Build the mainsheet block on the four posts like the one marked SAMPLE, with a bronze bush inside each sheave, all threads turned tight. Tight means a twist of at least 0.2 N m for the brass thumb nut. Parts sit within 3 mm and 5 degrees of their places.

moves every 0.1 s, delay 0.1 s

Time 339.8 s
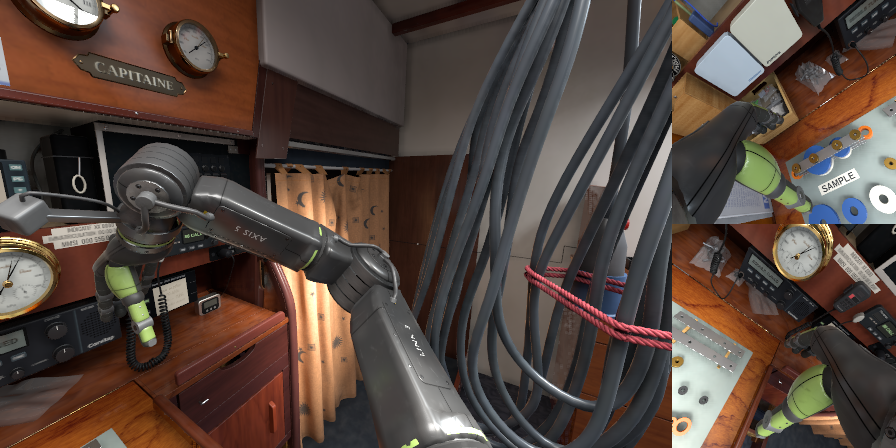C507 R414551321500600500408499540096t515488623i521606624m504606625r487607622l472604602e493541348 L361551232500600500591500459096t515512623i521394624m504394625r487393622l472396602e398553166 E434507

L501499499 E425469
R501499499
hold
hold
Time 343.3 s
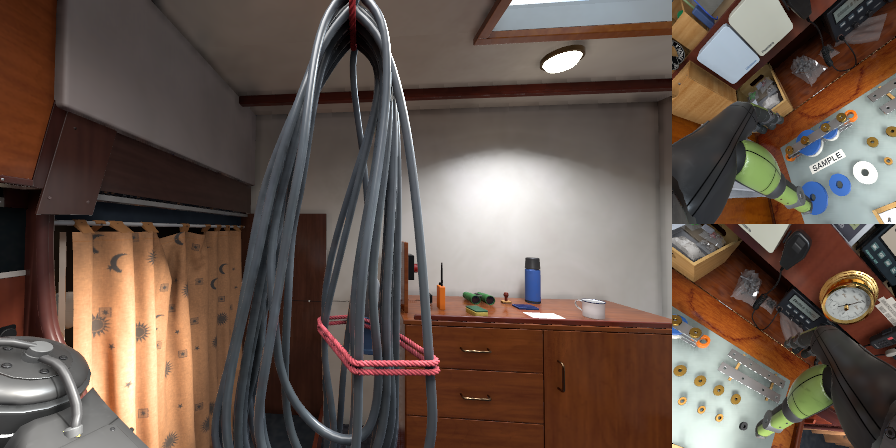C499 R368554247499600500400499508096t515488623i521606624m504606625r487607622l472604602e434536304 L368554186500600500600500491096t515512623i521394624m504394625r487393622l472396602e424556136 E415499

B436498500
R500500501 B436498500
B437498500
B442498500
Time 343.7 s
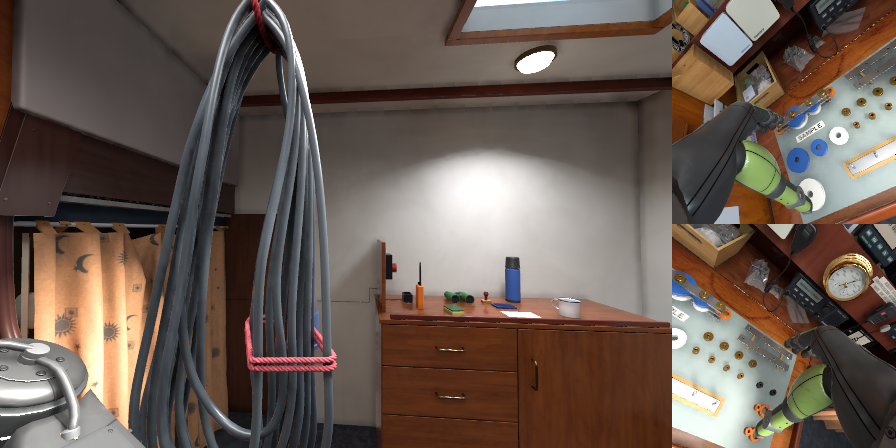C499 R367554247499600500400499508096t515488623i521606624m504606625r487607622l472604602e433537304 L368554187500600500600500491096t515512623i521394624m504394625r487393622l472396602e423556137 E415499

B449498500
B458498500
B469498500
B481499500
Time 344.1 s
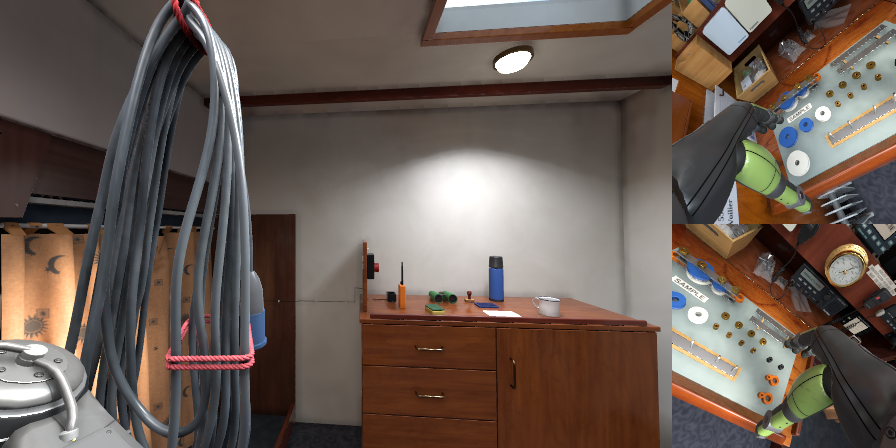C499 R366554247499600500400499508096t515488623i521606624m504606625r487607622l472604602e432537303 L367554187499600500600501491096t515512623i521394624m504394625r487393622l472396602e422556137 E415499

hold
hold
B500500500
R500497501 L500497501
